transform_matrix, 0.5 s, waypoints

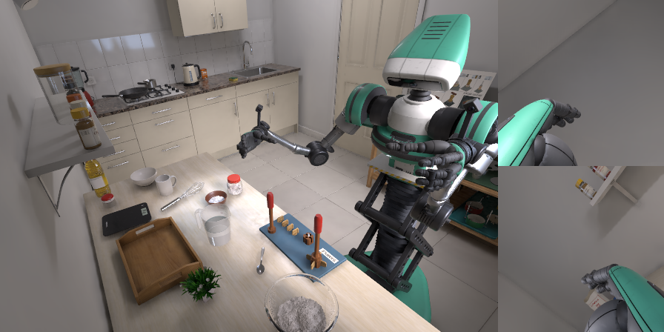R 560 -265 437, 19 98 6, 98 -19 8, 96, tips 15 -12 123, 21 106 124, 4 106 125, -13 107 122, -28 104 102. L 573 234 582, 81 -58 11, -57 -81 -14, 96, tips 15 12 123, 21 -106 124, 4 -106 125, -13 -107 122, -28 -104 102. Base. Camera 1086 454 855, -48 -73 -49, -81 59 -8
right matrix: -0.095 0.978 0.186 0.560 -0.047 -0.191 0.980 -0.265 0.994 0.084 0.064 0.437; gripper: 0.096; thumb: 0.015 -0.012 0.123; index: 0.021 0.106 0.124; middle: 0.004 0.106 0.125; ring: -0.013 0.107 0.122; little: -0.028 0.104 0.102
left matrix: -0.167 -0.568 0.806 0.573 -0.047 -0.812 -0.582 0.234 0.985 -0.135 0.108 0.582; gripper: 0.096; thumb: 0.015 0.012 0.123; index: 0.021 -0.106 0.124; middle: 0.004 -0.106 0.125; ring: -0.013 -0.107 0.122; little: -0.028 -0.104 0.102
base: 0.000 0.000 0.000

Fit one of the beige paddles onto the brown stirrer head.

right matrix: -0.097 0.978 0.187 0.557 -0.047 -0.192 0.980 -0.266 0.994 0.086 0.065 0.438
left matrix: -0.169 -0.567 0.806 0.570 -0.048 -0.812 -0.581 0.233 0.984 -0.137 0.110 0.583
base: 0.009 0.001 0.021
